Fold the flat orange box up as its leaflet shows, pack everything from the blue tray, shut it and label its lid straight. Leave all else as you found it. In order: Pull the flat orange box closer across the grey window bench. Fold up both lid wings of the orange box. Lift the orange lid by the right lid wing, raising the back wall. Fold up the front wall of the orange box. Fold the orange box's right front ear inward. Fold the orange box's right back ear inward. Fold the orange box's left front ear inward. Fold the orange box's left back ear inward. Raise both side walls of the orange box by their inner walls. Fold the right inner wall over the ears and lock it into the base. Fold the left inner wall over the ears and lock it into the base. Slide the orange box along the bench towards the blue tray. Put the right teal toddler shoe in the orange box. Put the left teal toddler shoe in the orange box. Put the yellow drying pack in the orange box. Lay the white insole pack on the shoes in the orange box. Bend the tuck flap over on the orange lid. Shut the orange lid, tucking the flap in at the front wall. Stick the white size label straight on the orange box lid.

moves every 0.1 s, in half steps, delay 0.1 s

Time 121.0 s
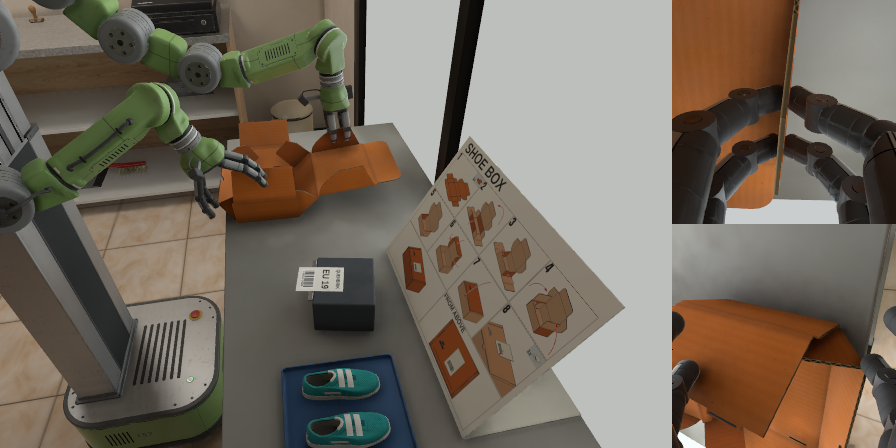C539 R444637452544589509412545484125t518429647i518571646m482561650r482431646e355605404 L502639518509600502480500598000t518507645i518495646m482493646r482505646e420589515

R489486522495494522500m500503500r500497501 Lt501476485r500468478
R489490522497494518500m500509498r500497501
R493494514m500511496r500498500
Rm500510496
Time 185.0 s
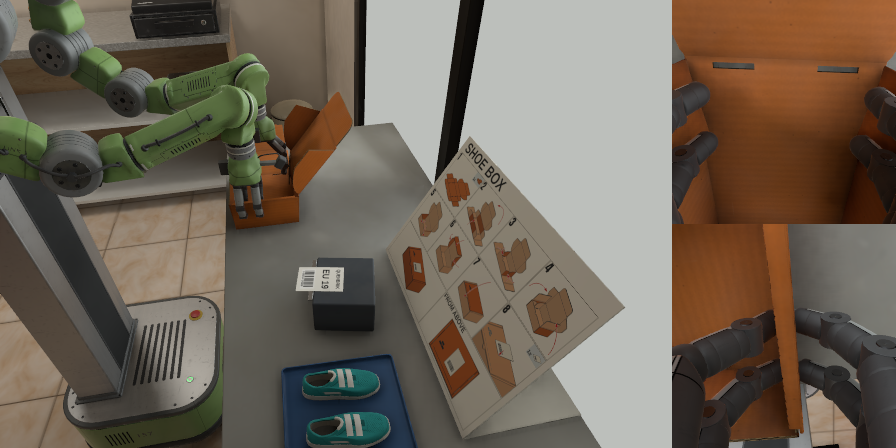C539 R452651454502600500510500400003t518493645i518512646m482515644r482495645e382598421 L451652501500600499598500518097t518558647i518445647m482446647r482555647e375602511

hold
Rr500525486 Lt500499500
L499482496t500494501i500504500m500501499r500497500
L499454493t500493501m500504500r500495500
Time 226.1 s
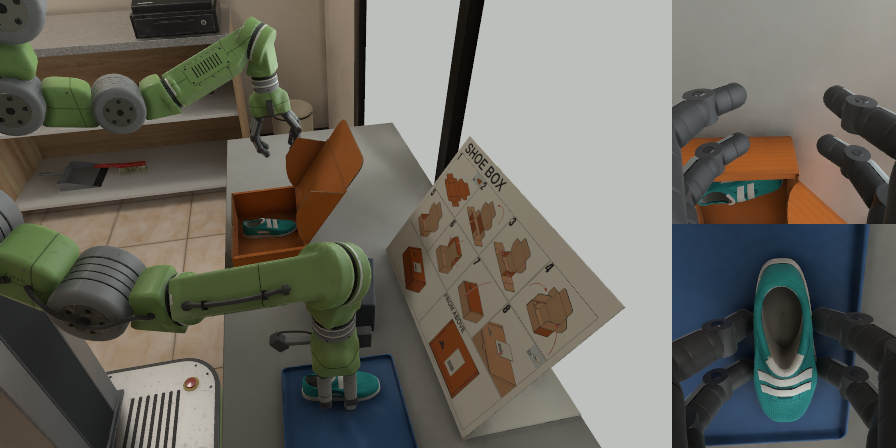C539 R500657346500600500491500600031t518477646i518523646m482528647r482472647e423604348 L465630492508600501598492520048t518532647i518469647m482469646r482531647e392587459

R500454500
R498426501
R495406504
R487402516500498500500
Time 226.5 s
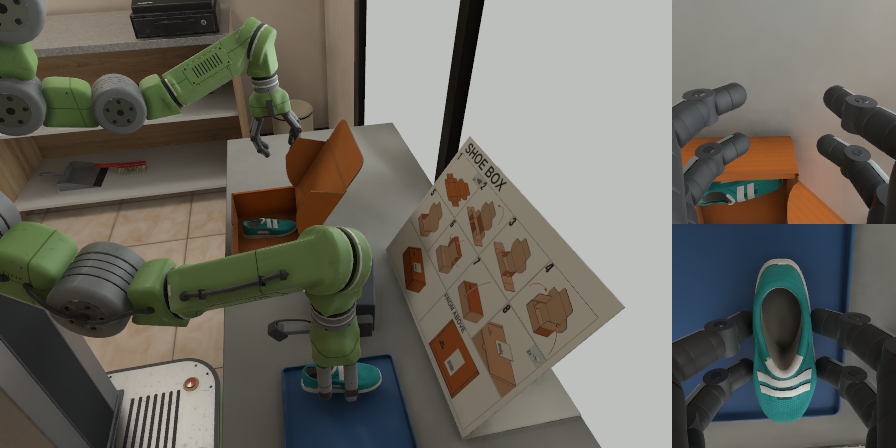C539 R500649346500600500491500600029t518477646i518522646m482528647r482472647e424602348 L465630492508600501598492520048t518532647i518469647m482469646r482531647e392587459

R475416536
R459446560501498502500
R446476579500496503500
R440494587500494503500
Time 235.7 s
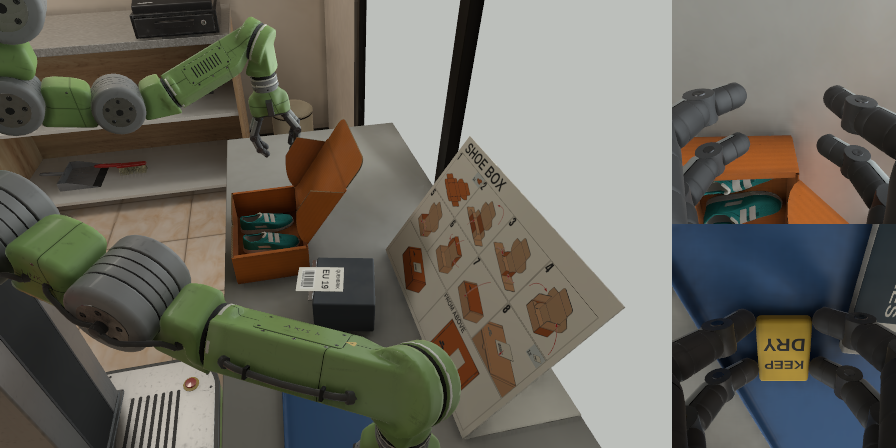C539 R519658309500600500401500517035t518475647i518526646m482525647r482474646e446585331 L465630492508600501598492520048t518532647i518468647m482469646r482531647e392586459

Rt500504499i500495499m500494499r500505499
R496500501t500508497i500489497m500488496r500511497
R496480501t500510496i500485495m500484494r500515495
R497450500
R498416501
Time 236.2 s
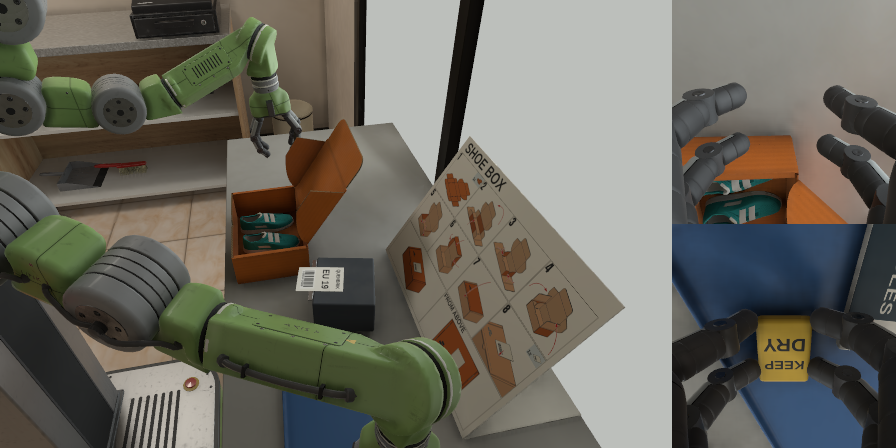C539 R519655309500600500401500517031t518477646i518524646m482523646r482476646e445585331 L465630491508600502598492520048t518532647i518469647m482469646r482531647e392587459

R494396505m500486496
R482398525498496501500
R468414550500494503500
R455448577501492502500
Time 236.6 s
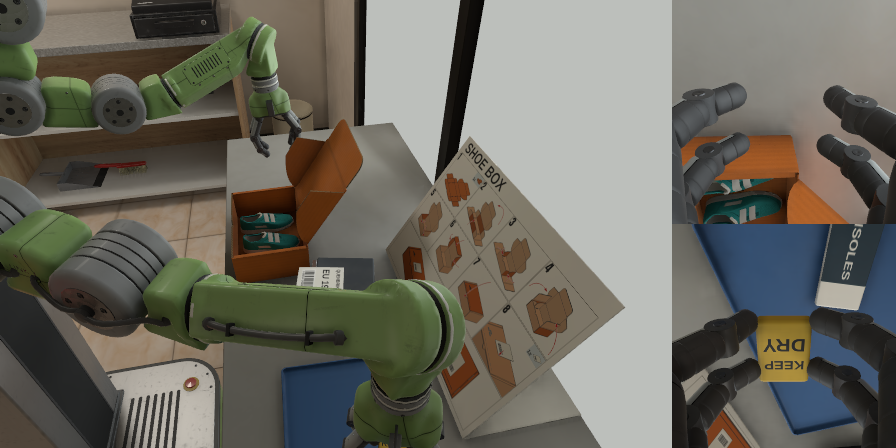C539 R517635312501600499401501515031t518477646i518524646m482523646r482476646e443581333 L465630491508600502598492520048t518532647i518468647m482469646r482531647e392586459

R445480593501490502500
R440496600500488503500
R440498600500488503500
R437500599503488503500
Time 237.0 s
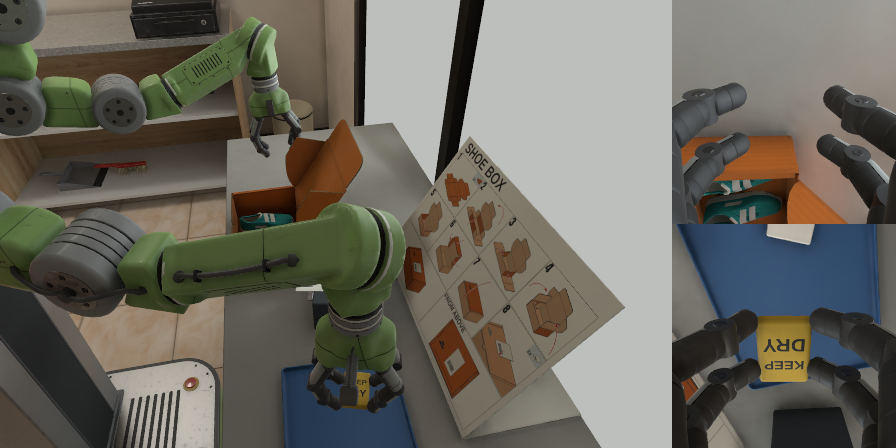C539 R506631331501600499400501508031t518477646i518524646m482523646r482476646e432584342 L465630492508600501598492520048t518532647i518469647m482469646r482531647e392586459

R437500599503488503500
R440500600501488502500
R440500600501488502500
R437500599501488502500
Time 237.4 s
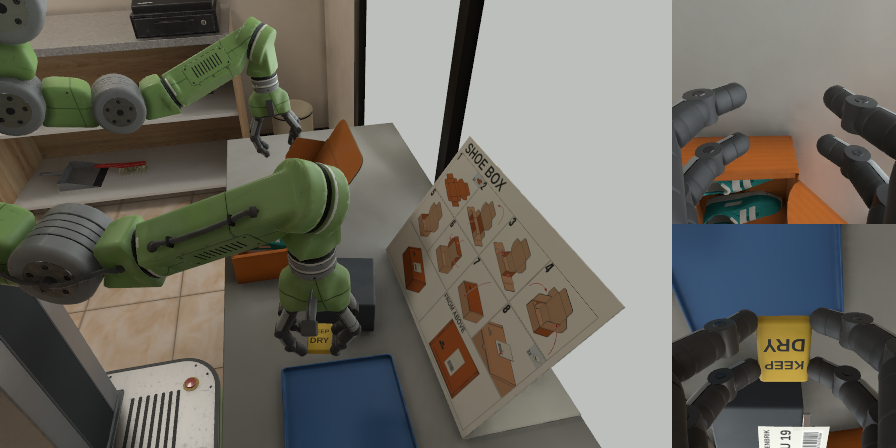C539 R493631352501600499400501500031t518477646i518524646m482523646r482476646e419587350 L465630492508600501598492520048t518532647i518468647m482469646r482531647e392586459

R437500599500490503500
R440500600500490503500
R440500600503488503500e466500518
R439500598503488503500e470500517
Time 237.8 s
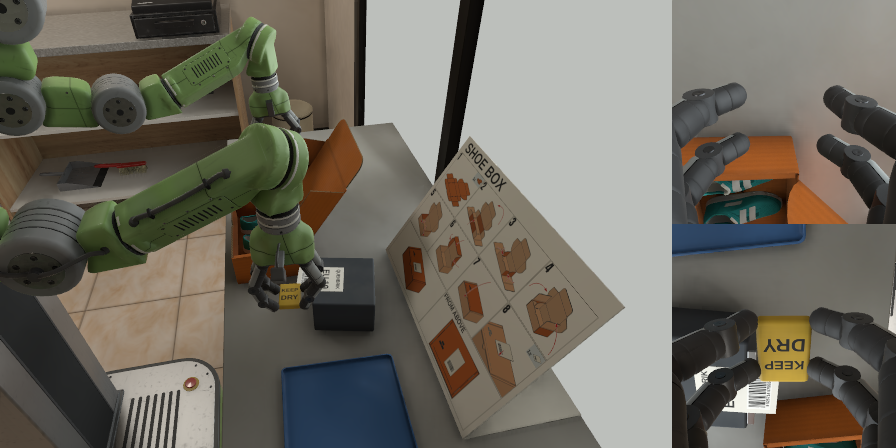C539 R480631373501600499400501492031t518477646i518524646m482523646r482476646e409589355 L465630492508600501598492520048t518532647i518469647m482469646r482531647e392586459

R439502598501488502500e476504518
R441502601501490502500e483506520
R448500603503492500500e494504524
R458502605503494500500
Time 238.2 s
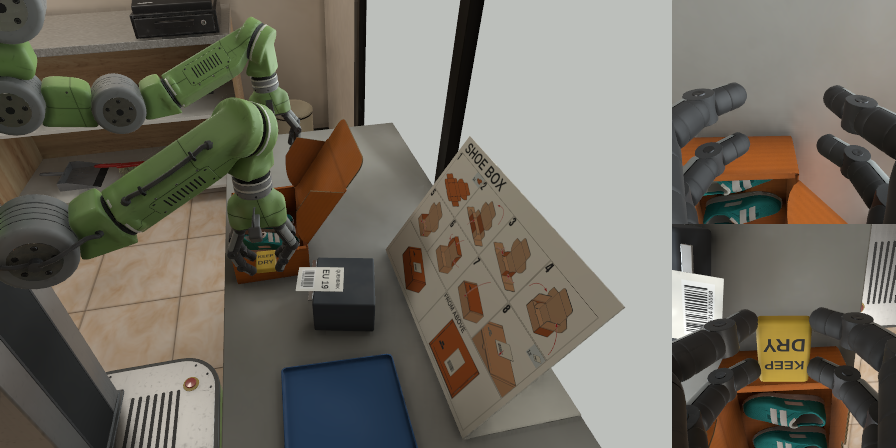C539 R468631394500600499401500484031t518477646i518524646m482523646r482476646e403590358 L465630492508600501598492520048t518532647i518469647m482469646r482531647e392586459

R467508608501496502500
R474526600501498502500
R481542583
R487532550m500499500r500501500
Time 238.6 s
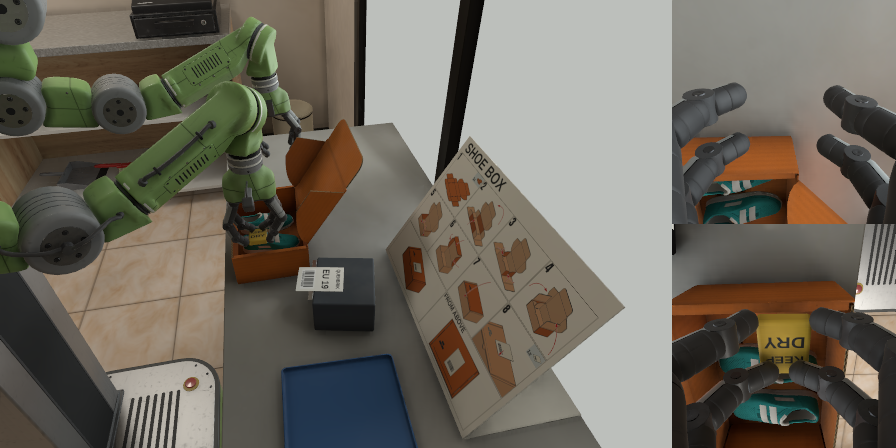C539 R462635416500600499402499481031t518477646i518524646m482510642r482489642e405592366 L465630492508600501598492520048t518532647i518468647m482469646r482531647e392587459

hold
R497500500
Ri500487496m500501500r500499500
R500504497
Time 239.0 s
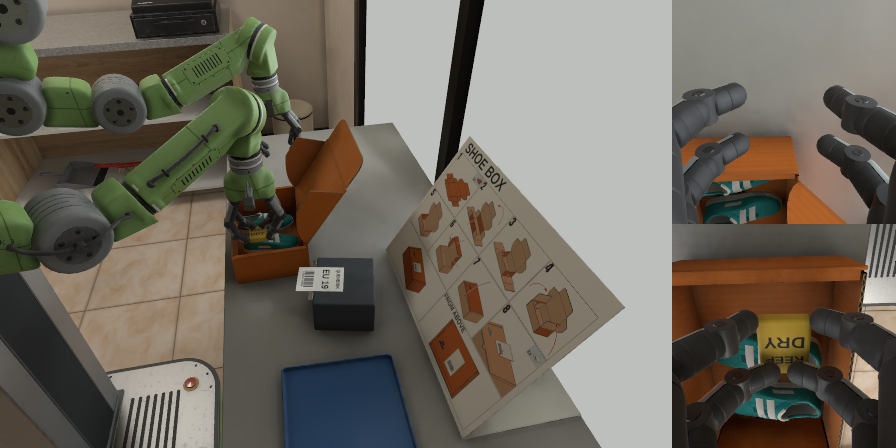C539 R461638420500600500402500481031t518477646i518524646m482509642r482489642e406594369 L465630492508600501598492520048t518532647i518469647m482469646r482531647e392587459

R510530497503500500500t500508498i500488497r500498501
R520556496506500501500
R522568498508500501500t500509497i500487496r500500501
R516566500508500501500
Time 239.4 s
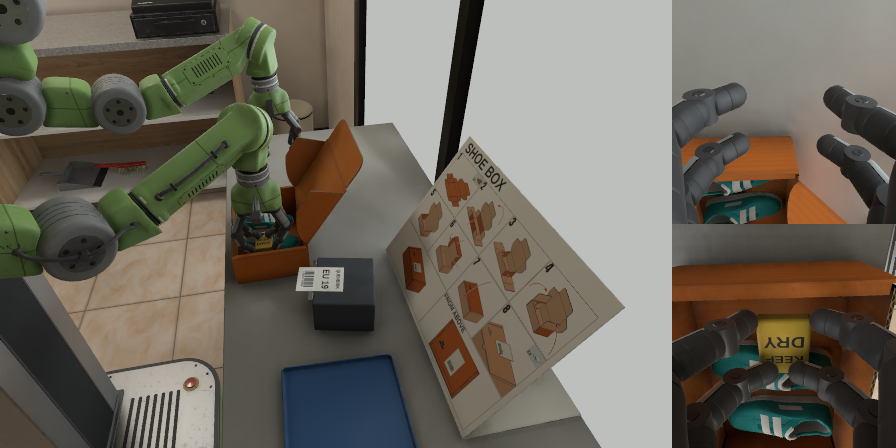C539 R464646420499600502402499481031t518477646i518524646m482510642r482488643e407598369 L465630492508600501598492520048t518532647i518468647m482469646r482531647e392587459

R506552498507500499500
R500536497507500499500t500506498i500491497
R499520498t500502499i500497499
R499508498t500499500i500501500r500499500
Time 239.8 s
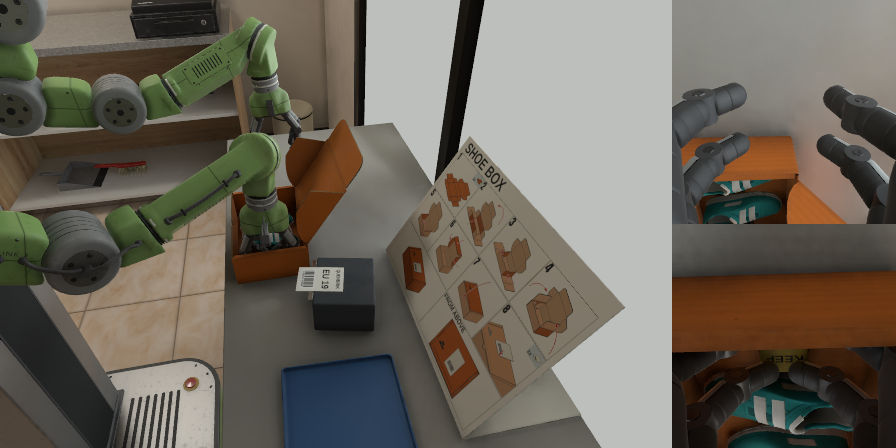C539 R465656420498600507402499481032t518477646i518524646m482510642r482489643e407603367 L465630492508600501598492520048t518532647i518469647m482469646r482531647e392587459

Rt500498500i500501500m500502500r500498500
Rt500498500i500501500m500503500r500496501
Rt500498500i500502500m500503500r500495501
Rt500496500i500504500m500511502r500487502
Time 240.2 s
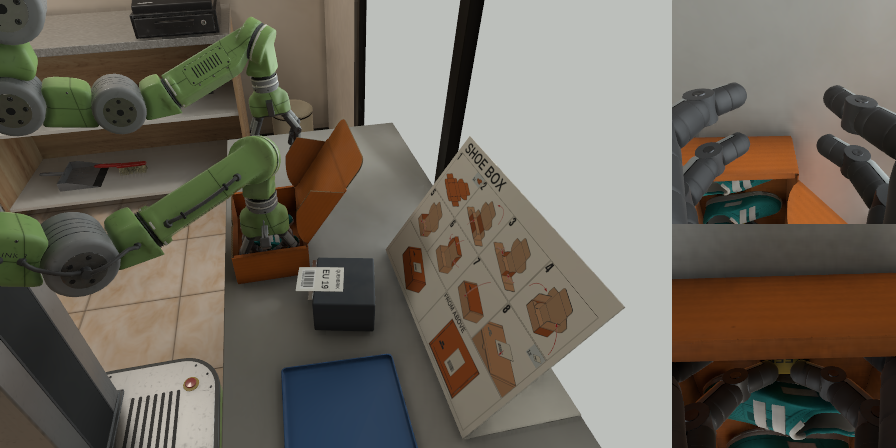C539 R465657420498600507402500481035t518475646i518526646m482512642r482488643e407604367 L465630492508600501598492520048t518532647i518469647m482469646r482531647e392587459

Rt500497500i500503500m500513503r500483503
Ri500501500m500513503r500481503
Rm500510503r500483503
Rm500509503r500496502
